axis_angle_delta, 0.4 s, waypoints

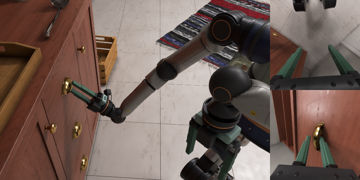R 425 -611 88, 53 -54 66, 47 -46 -75, 27. L 410 -19 246, 0 0 -100, 0 100 0, 80. Camera 759 135 773, -49 -56 -67, -75 66 0

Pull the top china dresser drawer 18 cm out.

right position: 0.0 0.0 0.0; gripper: 0.2
left position: 0.0 0.0 0.0
